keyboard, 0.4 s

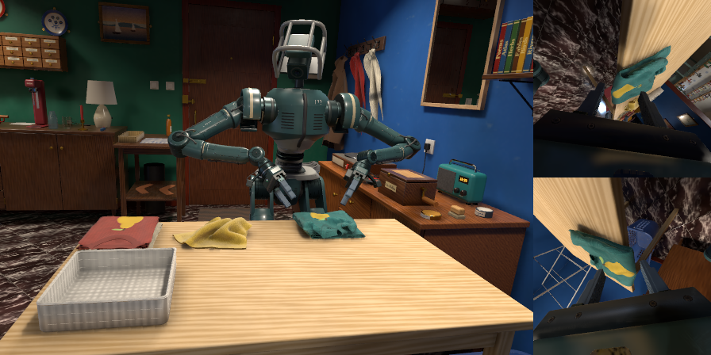R 100 368 1202, 60 65 -46, -17 67 72, 62. L 316 365 1246, -46 64 -61, 5 -67 -74, 60. Base. Camera 1229, 1 23 97, 100 -5 0

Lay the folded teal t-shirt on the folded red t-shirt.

R> f10 w1 k5 q1 l2 L> a12 f9 s6 k5 j2
